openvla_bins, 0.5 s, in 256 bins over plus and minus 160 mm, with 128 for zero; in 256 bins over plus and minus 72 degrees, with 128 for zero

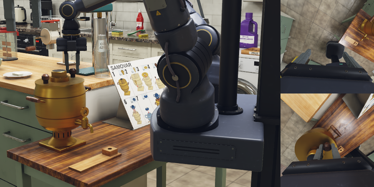R -259 -92 1604, 0 97 23, 98 -4 17, 27. L -288 -172 1046, 0 97 23, 27 -22 94, 110. Base. Camera 1289, 0 -97 -23

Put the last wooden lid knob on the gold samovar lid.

128 128 128 129 228 152 0 128 128 128 128 128 128 255 128 128 128
